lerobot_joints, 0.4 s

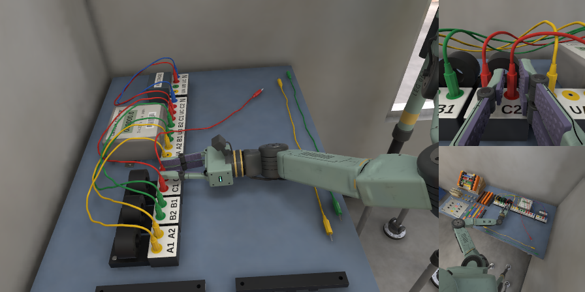R joints -42 98 118 119 23 -58 57, 848 -172 67, 93 -38 -4, -38 -93 1, 18. Torso joints 620. Base. Camera 924 365 617, -27 -69 -68, -91 41 -6
{"j1.pos": -42.1, "j2.pos": 98.4, "j3.pos": 118.2, "j4.pos": 118.9, "j5.pos": 23.1, "j6.pos": -57.7, "j7.pos": 57.0, "grip.pos": 15, "t1.pos": 620.5, "forward.pos": 0.0, "left.pos": 0.0, "turn_left.pos": 0.0}

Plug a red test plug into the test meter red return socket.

{"j1.pos": -44.1, "j2.pos": 99.5, "j3.pos": 117.9, "j4.pos": 122.5, "j5.pos": 22.7, "j6.pos": -58.8, "j7.pos": 57.6, "grip.pos": 15, "t1.pos": 620.5, "forward.pos": -0.1, "left.pos": 0.2, "turn_left.pos": 0.0}
